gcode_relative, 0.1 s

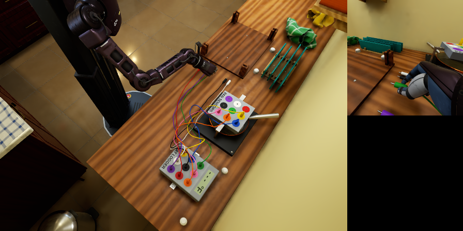R 592 -9 70, 34 47 -81, 84 -54 4, 2, tips 13 30 105, 13 50 106, 5 37 55, -8 34 49, -18 35 45. Base. Camera 476 -764 942, -7 46 -89, 99 12 -2

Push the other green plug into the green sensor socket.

G91 G1 X1.8 Y-8.1 Z11.1 A-3.5 B0.1 C1.9 S0.0
